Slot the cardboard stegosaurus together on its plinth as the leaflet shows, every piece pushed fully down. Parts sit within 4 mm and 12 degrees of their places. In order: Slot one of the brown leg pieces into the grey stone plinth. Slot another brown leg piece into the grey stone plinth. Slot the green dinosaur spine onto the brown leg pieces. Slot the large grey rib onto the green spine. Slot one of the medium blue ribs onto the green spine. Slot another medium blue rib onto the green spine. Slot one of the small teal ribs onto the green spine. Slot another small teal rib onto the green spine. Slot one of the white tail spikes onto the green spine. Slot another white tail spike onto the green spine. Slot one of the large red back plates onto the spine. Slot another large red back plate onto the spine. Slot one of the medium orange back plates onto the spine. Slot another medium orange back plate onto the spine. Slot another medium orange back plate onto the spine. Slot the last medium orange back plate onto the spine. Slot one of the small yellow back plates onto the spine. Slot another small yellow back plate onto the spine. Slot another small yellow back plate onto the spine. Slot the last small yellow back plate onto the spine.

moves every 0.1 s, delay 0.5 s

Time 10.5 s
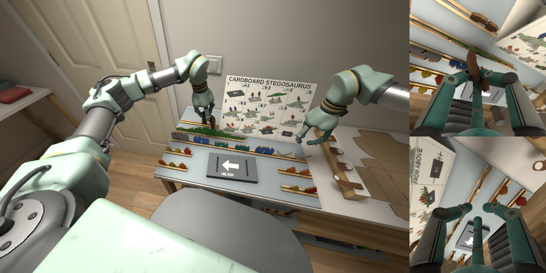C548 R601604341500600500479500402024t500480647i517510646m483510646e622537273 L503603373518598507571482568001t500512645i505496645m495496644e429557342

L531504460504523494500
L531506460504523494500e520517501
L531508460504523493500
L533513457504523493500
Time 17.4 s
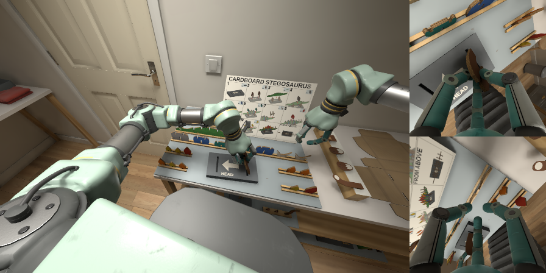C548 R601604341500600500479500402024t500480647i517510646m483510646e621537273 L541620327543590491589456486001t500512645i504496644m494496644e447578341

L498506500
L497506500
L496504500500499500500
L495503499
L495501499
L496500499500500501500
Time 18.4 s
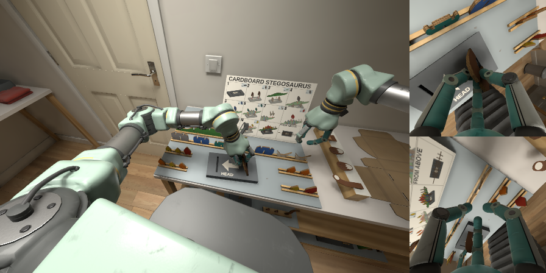C548 R601604341500600500479500402024t500480647i517510646m483510646e621537273 L539623327543590492589456487001t500512645i504496645m494496644e445580340

L516498496504500525500
L515501497504500524500
L511505497503500517500
L505506498
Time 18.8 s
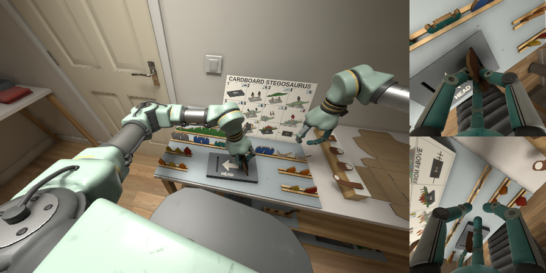C548 R601604341500600500479500402024t500480647i517510646m483510646e622537273 L540622327534594493593465486001t500512645i505496645m494496644e450577341

L500505499
Lm522513483
Li479514482
hold
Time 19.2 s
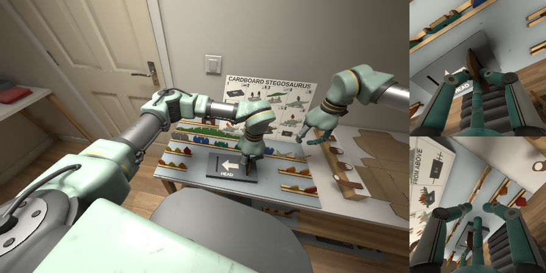C548 R601604341500600500479500402024t500480647i517510646m483510646e621537273 L545623326506600497599494485001t500512645i505496645m494496644e470565342

hold
Lt500490495i488508492m512507492
L499499499t500501500i499500500m501500500
Lt500502500i501499500m499499500
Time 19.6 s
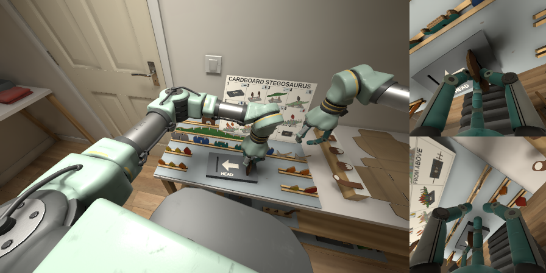C548 R601604341500600500479500402024t500480647i517510646m483510646e621537273 L546624326501600498599498485001t500512646i505496645m494496644e476563340

Lt500502500i502499500m498499500
Lt500503499i503499499m497499499
Lt500506500i508496500m493497500
Lt500507500i509496501m492496501
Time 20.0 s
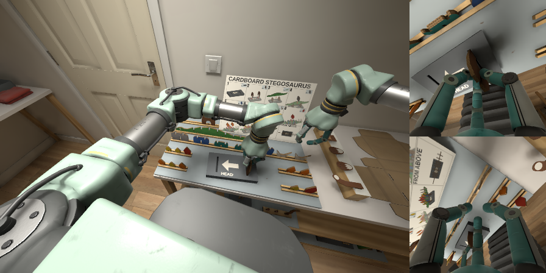C548 R601604341500600500479500402024t500480647i517510646m483510646e621537273 L546624326501600498599498485002t500512646i505495645m494496645e476563341

L499497499t500503501
L498489500i505498501m496498501
L497479500m497499501
L496464504500499500500e496481503
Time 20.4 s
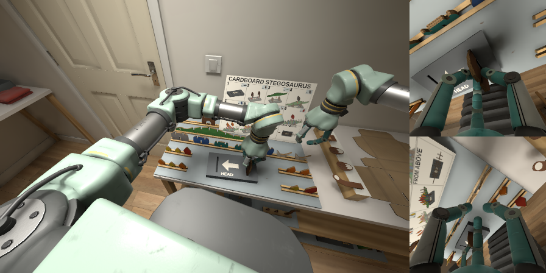C548 R601604341500600500479500402024t500480647i517510646m483510646e621537273 L546624326501600498599498485008t500516646i508494645m491494645e476563340

L493454508500496500500
L488450520500491500500
L482453529500485500500
L478461536500480500500
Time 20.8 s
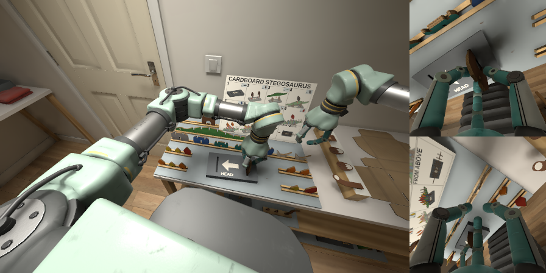C548 R601604341500600500479500402024t500480647i517510646m483510646e621537273 L546623326501600498599498485023t500520646i516490646m484490646e476563340

L477469537500477501500
L478477538500476501500
L478481538500476501500
L478485538500476500500
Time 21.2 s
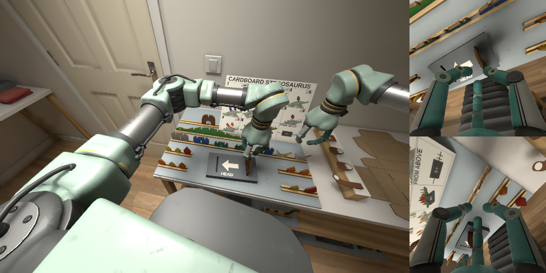C548 R601604341500600500479500402024t500480647i517510646m483510646e621537273 L543609330502600498600498491024t500520646i517490646m483490646e474555342

L476487538500476500500
L476490539500476501500
L476492540501476501500
L476495540501476501500
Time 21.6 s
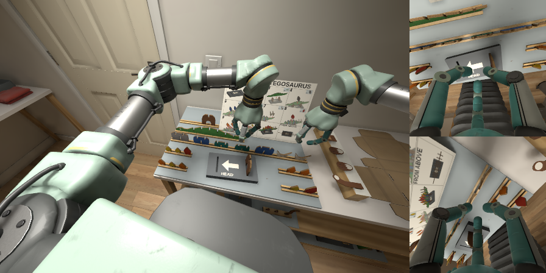C548 R601604341500600500479500402024t500480647i517510646m483510646e621537273 L536598343501600498599499517024t500520646i517490646m483490646e466547343

L476497540501476501500
L476499540501476500500
L476502540501476500500
L477505539501477500500
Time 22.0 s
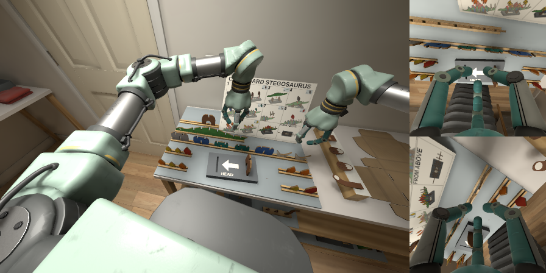C548 R601604341500600500479500402024t500480647i517510646m483510646e621537273 L529594356501600498590500544024t500520646i517490646m483490646e460544344

L477508539500477501500e504510500
L478511538500476501500
L478515537500476501500
L479521536501476501500
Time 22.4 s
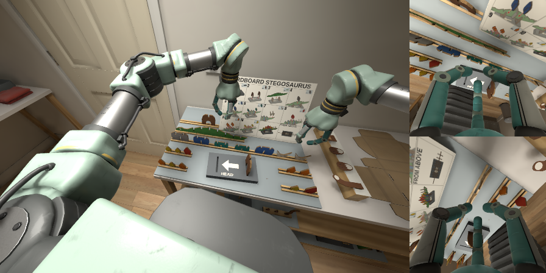C548 R601604341500600500479500402024t500480647i517510646m483510646e621537273 L521594370501600499574500567024t500520646i517490646m483490646e456543344

L479528534501477501500
L482540530501479500500
L484549526501483500500
L489553516501489500500
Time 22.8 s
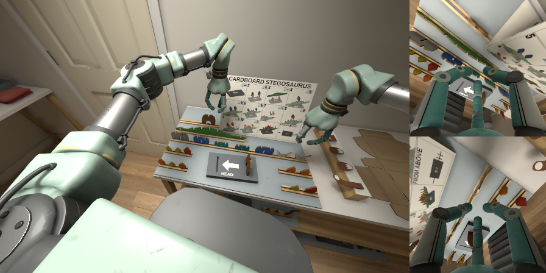C548 R601604341500600500479500402024t500480647i517510646m483510646e622537273 L514597384501600499552501585024t500520646i517490646m483490646e455545344

L494549508
L497538501501498500500
L499527499
L499514498
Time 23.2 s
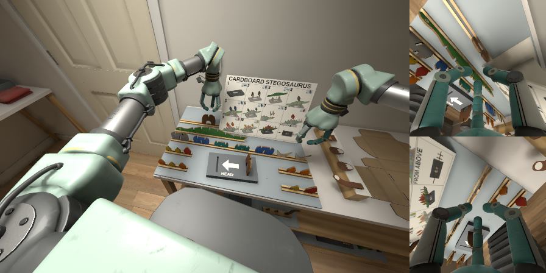C548 R601604341500600500479500402024t500480647i517510646m483510646e622537273 L507607396500600499528501596024t500520646i517490646m483490646e458550344

hold
hold
hold
hold
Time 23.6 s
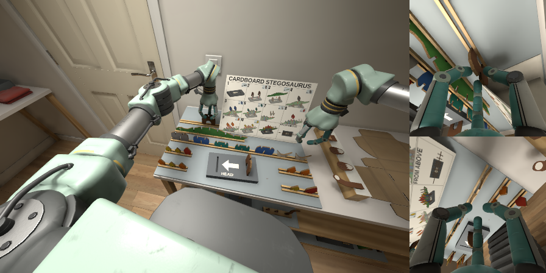C548 R601604340500600500479500402024t500480647i517510646m483510646e621537272 L505624399500600499521501598024t500520646i517490646m483490646e461560343

hold
L499498497
L499498496
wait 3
Lt500496500i497502500m503502500
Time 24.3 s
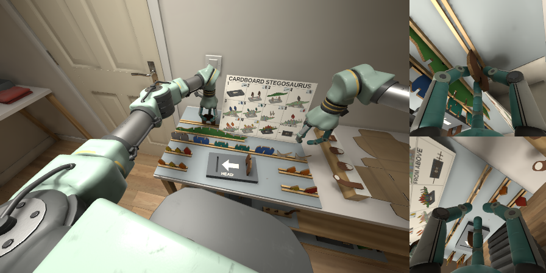C548 R601604341500600500479500402024t500480647i517510646m483510646e622537273 L505626399500600500521500598024t500520646i517490646m483490646e462562343

L499499499t500495500m504502500
Lt500495500i497502500m504502500
Lt500495500i497502500m504502500
Lt500495500i497502500m504502500
Lt500495500i497502500m504503500
